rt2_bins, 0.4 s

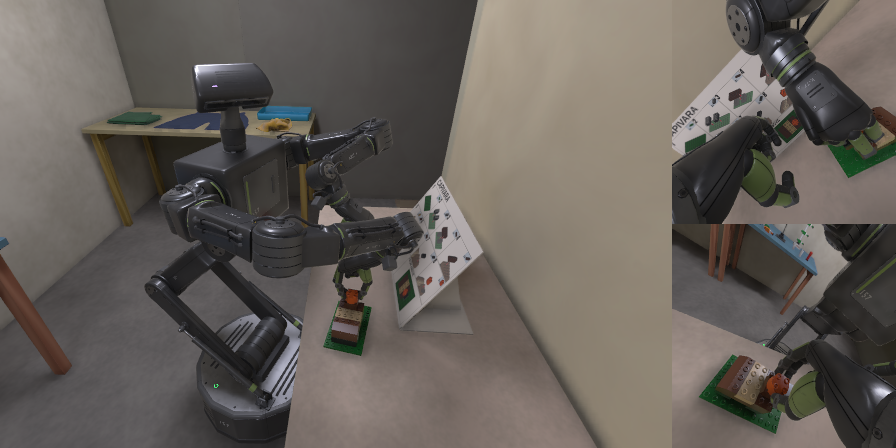R 421 -117 103, 1 -6 -100, -99 -13 0, 23, tips 15 25 124, 25 63 125, 7 63 125, -10 43 56, -22 42 51. L 393 -5 163, 0 0 -100, -98 -17 0, 26, tips 16 -19 106, 16 -75 108, 6 -44 74, -10 -40 66, -21 -39 59. Base. Camera 607 -697 680, -32 79 -52, 92 39 2

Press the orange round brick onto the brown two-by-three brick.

0 128 127 130 128 128 128 227 125 100 138 131 144 134 129 139 132 128 128 128 128 128 128 128 128 128 128 128 128 187 128 128 128 128 128 128 128 128 128 128 128 128 128 128 128 128 128 128
